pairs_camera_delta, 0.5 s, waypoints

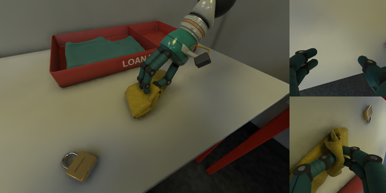R 10 -23 305, -59 76 28, -63 -21 -75, 2, tips 0 -9 143, 12 11 145, -12 10 145. L -371 27 55, -2 57 82, 99 -11 10, 78, tips 0 48 146, 12 -47 147, -12 -47 147. Base. Head -40 45. Camera 1045, 0 -71 -71

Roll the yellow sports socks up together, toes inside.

R: position x=-19 y=+10 z=-6 grip=-2 thumb thumb_x=+0 thumb_y=+10 thumb_z=-4 index index_x=+0 index_y=-9 index_z=-4 middle middle_x=+0 middle_y=-9 middle_z=-4 | L: position x=+0 y=+0 z=+0 grip=+1 thumb thumb_x=+0 thumb_y=+0 thumb_z=+0 index index_x=+0 index_y=+0 index_z=+0 middle middle_x=+0 middle_y=+0 middle_z=+0 | base forward=+0 left=+0 turn_left=+0.0
